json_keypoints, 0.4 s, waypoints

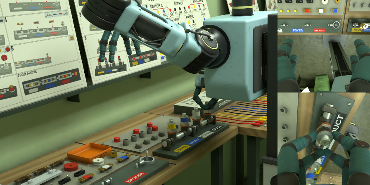R 356 -309 99, -3 8 -100, -95 -30 0, 22, tips 19 -17 130, 19 21 131, -19 6 126, -19 -6 126. L 359 201 388, 0 0 -100, 0 -100 0, 112, tips 19 66 131, 19 -66 131, -19 -66 131, -19 66 131. Base. Camera -544 1279 597, 60 -77 -23, -79 -60 -5
{"right": {"points": [358.9, -318.5, 218.9, 375.7, -302.6, 99.3, 335.4, -315.2, 99.4], "thumb": [18.6, -17.3, 130.1], "index": [18.6, 21.2, 130.9], "middle": [-18.6, 5.5, 125.8], "ring": [-18.6, -5.9, 125.8]}, "left": {"points": [359.3, 201.4, 508.4, 359.2, 135.5, 388.4, 359.0, 267.2, 388.4], "thumb": [18.6, 66.1, 131.0], "index": [18.6, -66.1, 131.0], "middle": [-18.6, -66.1, 131.0], "ring": [-18.6, 66.1, 131.0]}, "base": [0.0, 0.0, 0.000]}

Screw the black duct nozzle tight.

{"right": {"points": [365.1, -320.5, 219.3, 382.2, -321.1, 99.7, 360.4, -304.2, 99.7], "thumb": [18.5, -7.0, 126.9], "index": [18.6, 3.2, 124.9], "middle": [-18.6, 3.3, 125.9], "ring": [-18.6, -3.7, 125.9]}, "left": {"points": [359.1, 201.7, 508.4, 359.2, 135.8, 388.4, 358.9, 267.5, 388.3]}}
